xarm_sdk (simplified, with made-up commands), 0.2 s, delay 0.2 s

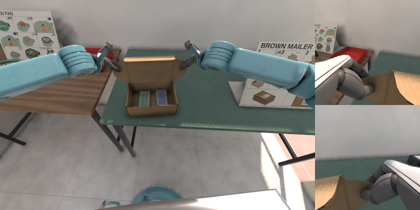R 633 -168 174, 37 50 -78, 80 -60 0, 0, tips 14 38 124, 20 50 125, 5 55 126. L 641 133 175, 34 -52 -78, -83 -55 0, 0, tips 14 -39 123, 21 -51 124, 4 -57 125. Base. Camera 166 -7 513, 60 -6 -80, -9 -100 0
right.set_servo_cartesian([632.5, -168.2, 174.0, -179.7, -38.5, 53.0])
right.set_gripper_position(0)
right.move_thumb(13.8, 38.5, 123.9)
right.move_index(20.0, 49.8, 124.9)
right.move_middle(4.9, 55.2, 126.3)
left.set_servo_cartesian([640.8, 132.6, 175.4, 179.8, -38.5, -56.2])
left.set_gripper_position(0)
left.move_thumb(14.3, -39.2, 123.2)
left.move_index(20.6, -50.9, 123.8)
left.move_middle(3.9, -57.1, 125.2)
base.move(0.0, 0.0, 0.0)

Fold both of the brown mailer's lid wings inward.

right.set_servo_cartesian([618.2, -160.2, 173.2, -179.7, -39.5, 36.5])
right.set_gripper_position(4)
right.move_thumb(18.0, 55.6, 117.8)
right.move_index(20.2, 40.2, 120.2)
right.move_middle(4.9, 46.8, 122.5)
left.set_servo_cartesian([625.6, 126.0, 175.6, 179.9, -39.8, -39.7])
left.move_thumb(17.2, -54.4, 117.0)
left.move_index(20.2, -43.3, 120.2)
left.move_middle(4.5, -48.3, 121.4)
